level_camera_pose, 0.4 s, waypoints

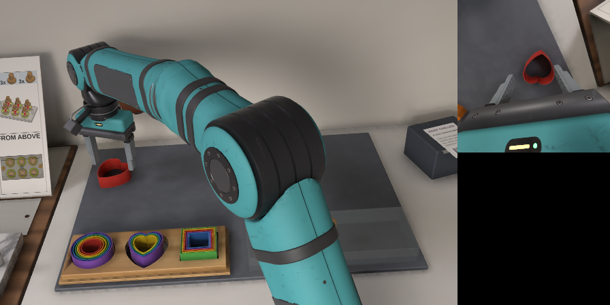R -289 672 964, 0 100 -1, -95 0 32, 79. Camera 734, -3 57 82, 100 6 0
R428668491500600499405500532079

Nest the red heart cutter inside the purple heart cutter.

R427675494500600499406500533079
